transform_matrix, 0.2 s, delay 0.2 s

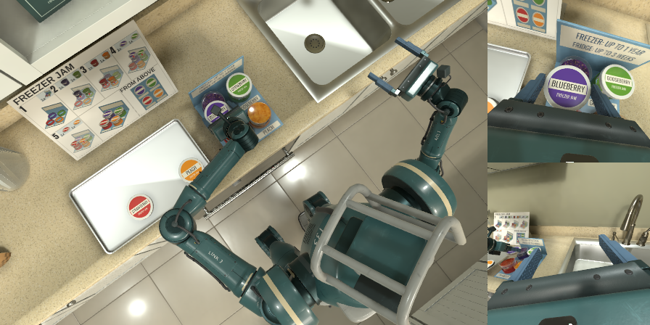R 376 -395 294, 97 25 -7, 26 -95 16, 110. L 583 42 97, 70 0 -72, 0 -100 0, 86. Base. Camera 258 185 1239, 13 -10 -99, -60 -80 0
right matrix: 0.026 0.259 0.966 0.376 0.174 -0.952 0.251 -0.395 0.984 0.161 -0.069 0.294; gripper: 0.110
left matrix: 0.718 -0.002 0.696 0.583 -0.004 -1.000 0.001 0.042 0.696 -0.004 -0.718 0.097; gripper: 0.086
base: 0.000 0.000 0.000

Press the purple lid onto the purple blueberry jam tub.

right matrix: 0.026 0.259 0.966 0.376 0.173 -0.952 0.251 -0.396 0.985 0.161 -0.070 0.294
left matrix: 0.714 -0.002 0.700 0.623 0.000 -1.000 -0.003 0.031 0.700 0.002 -0.714 0.091; gripper: 0.077
